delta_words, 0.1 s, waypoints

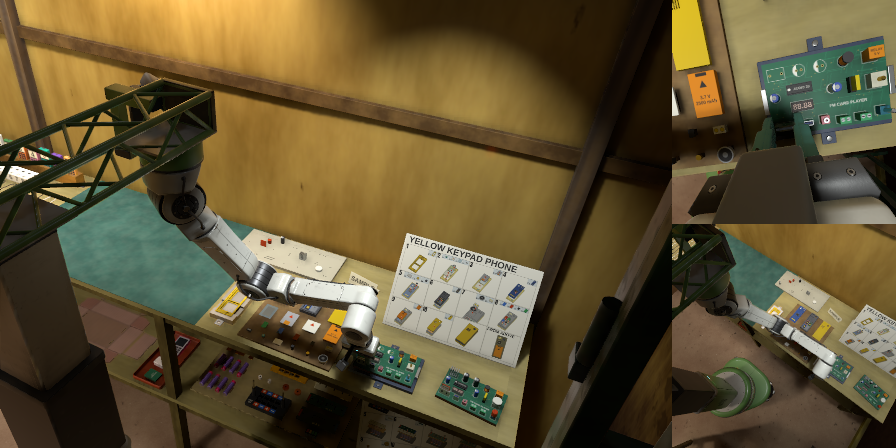R 154 1184 1054, 15 93 35, 92 0 -39, 28. Base. Camera 2084, 4 57 82, 100 -7 0

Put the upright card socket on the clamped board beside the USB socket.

R right 0 tipaway 1 open 10 B500500500
